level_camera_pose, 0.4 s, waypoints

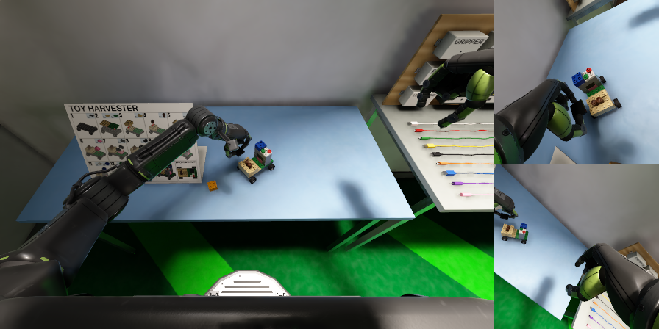R 358 246 305, 0 100 -1, -17 1 99, 27, tips 15 17 124, 15 76 125, 6 43 74, -10 41 66, -21 39 60. L -32 546 451, -1 100 -1, -73 -1 -68, 16, tips 18 -25 107, 17 -67 108, 7 -45 63, -10 -42 56, -22 -42 50. Base. Head 0 54. Camera 1419, 0 81 59, 100 0 0
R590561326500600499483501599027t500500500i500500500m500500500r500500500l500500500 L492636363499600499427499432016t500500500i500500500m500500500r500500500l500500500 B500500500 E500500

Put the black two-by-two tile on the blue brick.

Rm500500499r500500499l501500500 L510634373500600500422500437001t500490496i502511495m500500501l501501501
